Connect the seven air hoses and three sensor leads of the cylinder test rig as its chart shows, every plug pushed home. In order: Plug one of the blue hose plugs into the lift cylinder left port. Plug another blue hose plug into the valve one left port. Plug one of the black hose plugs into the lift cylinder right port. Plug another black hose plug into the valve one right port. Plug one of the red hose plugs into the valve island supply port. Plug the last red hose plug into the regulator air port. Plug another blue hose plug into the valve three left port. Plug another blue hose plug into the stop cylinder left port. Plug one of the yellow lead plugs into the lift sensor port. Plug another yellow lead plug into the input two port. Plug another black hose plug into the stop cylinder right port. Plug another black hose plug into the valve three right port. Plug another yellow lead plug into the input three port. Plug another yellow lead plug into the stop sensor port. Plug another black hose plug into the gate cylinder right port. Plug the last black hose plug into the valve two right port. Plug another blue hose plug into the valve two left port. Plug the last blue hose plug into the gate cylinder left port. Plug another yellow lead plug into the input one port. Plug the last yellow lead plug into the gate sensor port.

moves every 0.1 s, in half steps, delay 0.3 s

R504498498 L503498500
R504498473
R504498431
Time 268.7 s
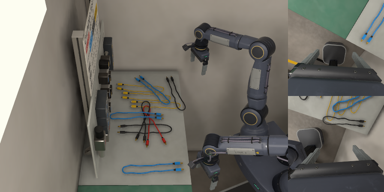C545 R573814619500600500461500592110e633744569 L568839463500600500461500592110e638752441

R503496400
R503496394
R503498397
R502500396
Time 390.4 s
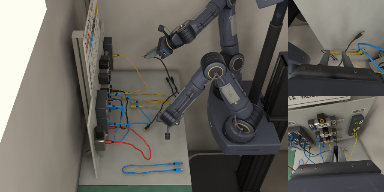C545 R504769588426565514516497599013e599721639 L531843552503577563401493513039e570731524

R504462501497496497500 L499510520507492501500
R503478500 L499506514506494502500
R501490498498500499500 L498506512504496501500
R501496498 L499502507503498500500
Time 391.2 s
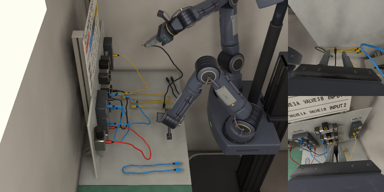C545 R504754589427568509513501599013e601721640 L529848560496571571400492502039e565736523

L500498500
hold
hold
hold
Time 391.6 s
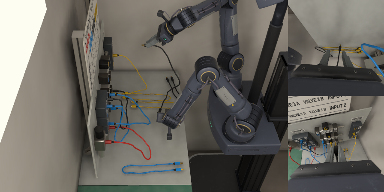C545 R504754589427568509513501599013e601721640 L529848561496570571400492502039e565736523

hold
R504498498
hold
L503500497
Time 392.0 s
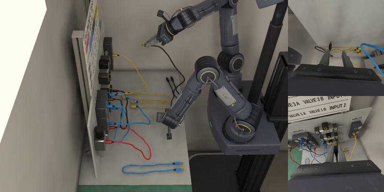C545 R504754589427568509513501599013e601721640 L529848561496570571400492502039e565736523

hold
hold
R503500500 L502498501
hold
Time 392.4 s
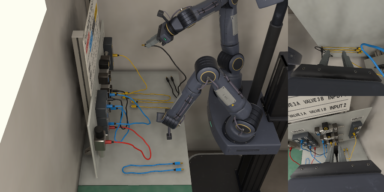C545 R504754589427568509513501599013e601721640 L529848561496570571400492502039e565736523

hold
hold
hold
hold
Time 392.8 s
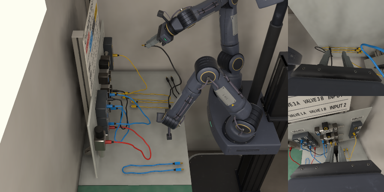C545 R504754589427568509513501599013e601721640 L529848560496570571400492502039e564736523

hold
hold
hold
hold
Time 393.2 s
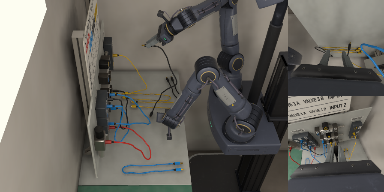C545 R504754589427568509513501599013e601721640 L529848560496570571400492502039e565736523

hold
hold
hold
hold
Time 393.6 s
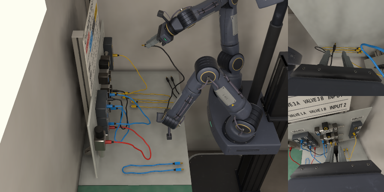C545 R504754589427568509513501599013e601721640 L529848560496570571400492502039e565736523

hold
hold
hold
hold
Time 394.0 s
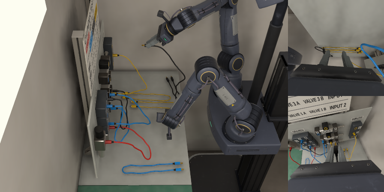C545 R504754589427568509513501599013e601721640 L529848560496570571400492502039e565736523

hold
hold
hold
hold
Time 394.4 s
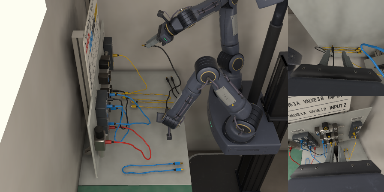C545 R504754589427568509513501599013e601721640 L529848560496570571400492502039e565736523

hold
hold
hold
hold
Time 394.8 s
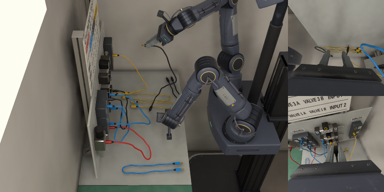C545 R504754589427568509513501599013e601721640 L529848560496570571400492502039e565736523

hold
hold
hold
hold
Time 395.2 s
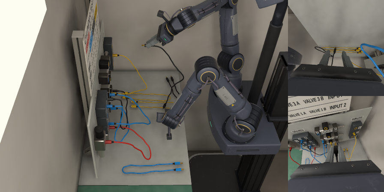C545 R504754589427568509513501599013e601721640 L529848560496570571400492502039e565736523

hold
hold
hold
hold
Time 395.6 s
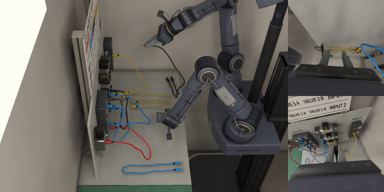C545 R504754589427568509513501599013e601721640 L529848560496570571400492502039e565736523

hold
hold
hold
hold
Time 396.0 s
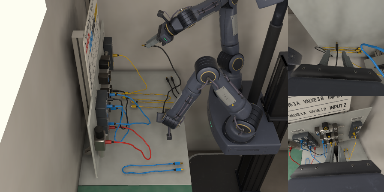C545 R504754589427568509513501599013e601721640 L529848560496570571400492502039e565736523

hold
hold
hold
hold
